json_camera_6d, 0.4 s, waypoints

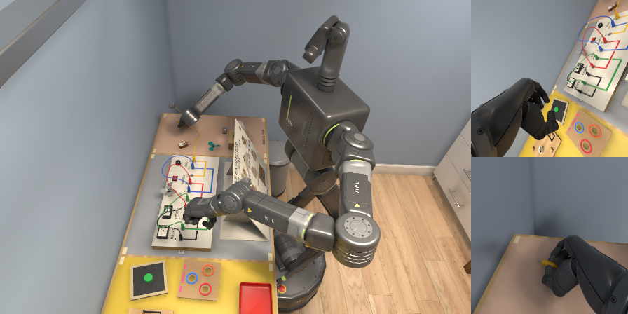R -290 -175 1728, -51 47 72, 30 -69 66, 1, tips 18 35 105, 19 57 107, 6 44 65, -10 41 58, -21 40 53. L -114 209 1015, -18 79 59, 86 42 -29, 9, tips 18 -30 106, 18 -64 108, 6 -44 74, -10 -40 66, -21 -39 59. Base. Camera 1118, 4 -71 -70
{"right": {"position": [-0.290, -0.175, 1.728], "rotation": [-0.809, -0.550, -0.209, 0.297, -0.689, 0.661], "gripper": 0.001, "thumb": [0.018, 0.035, 0.105], "index": [0.019, 0.057, 0.107], "middle": [0.006, 0.044, 0.065], "ring": [-0.010, 0.041, 0.058], "little": [-0.021, 0.040, 0.053]}, "left": {"position": [-0.114, 0.209, 1.015], "rotation": [0.472, -0.455, 0.755, 0.862, 0.418, -0.287], "gripper": 0.009, "thumb": [0.018, -0.030, 0.106], "index": [0.018, -0.064, 0.108], "middle": [0.006, -0.044, 0.074], "ring": [-0.010, -0.040, 0.066], "little": [-0.021, -0.039, 0.059]}, "base": [0.000, 0.000, 0.000]}

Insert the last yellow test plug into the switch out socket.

{"right": {"position": [-0.282, -0.201, 1.671], "rotation": [-0.873, -0.399, -0.281, 0.162, -0.780, 0.605], "gripper": 0.000, "thumb": [0.018, 0.036, 0.105], "index": [0.020, 0.054, 0.106], "middle": [0.006, 0.045, 0.064], "ring": [-0.010, 0.043, 0.057], "little": [-0.021, 0.041, 0.052]}, "left": {"position": [-0.114, 0.209, 1.015], "rotation": [0.472, -0.456, 0.755, 0.862, 0.418, -0.286], "gripper": 0.009, "thumb": [0.018, -0.029, 0.106], "index": [0.017, -0.064, 0.108], "middle": [0.006, -0.044, 0.075], "ring": [-0.010, -0.040, 0.066], "little": [-0.021, -0.039, 0.060]}, "base": [0.000, 0.000, 0.000]}
